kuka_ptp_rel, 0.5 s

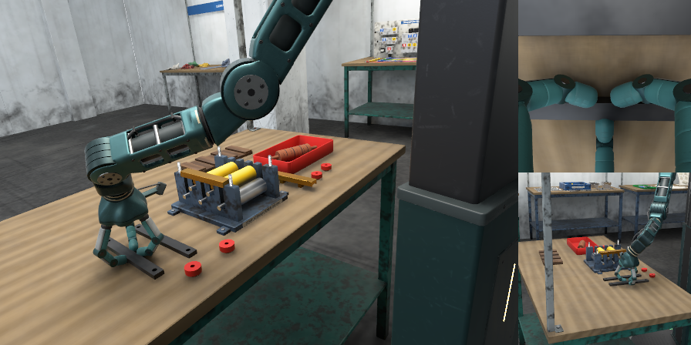R joints -60 29 48 -41 -72 -91, 367 364 1, 0 0 -100, -96 29 0, 22, tips 0 -16 133, 13 8 134, -23 13 137. Torso joints 823. Base. Camera -323 510 411, 77 -53 -36, -59 -80 -9

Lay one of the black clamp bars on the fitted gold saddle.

PTP_REL {A1 7.62, A2 -12.78, A3 34.59, A4 3.93, A5 -11.92, A6 -20.52}
GRIP(7.3)
